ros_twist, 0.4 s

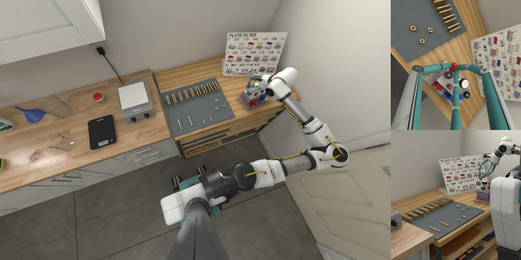R 502 -570 202, 56 2 -83, 41 -87 26, 10, tips 0 -20 200, 6 4 199, -5 4 200. Base. Camera 64 -32 980, 34 -13 -93, -36 -93 -1

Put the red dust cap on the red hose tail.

twist: {linear: {x: -0.089, y: -0.108, z: -0.011}, angular: {x: 0.49, y: -0.98, z: -0.26}}
gripper: {position: 0.000}
thumb: {thumb_x: 0.000, thumb_y: 0.000, thumb_z: 0.000}
index: {index_x: 0.000, index_y: 0.000, index_z: 0.000}
middle: {middle_x: 0.000, middle_y: 0.000, middle_z: 0.000}
cmd_vel: {linear: {x: 0.000, y: 0.000}, angular: {z: 0.000}}
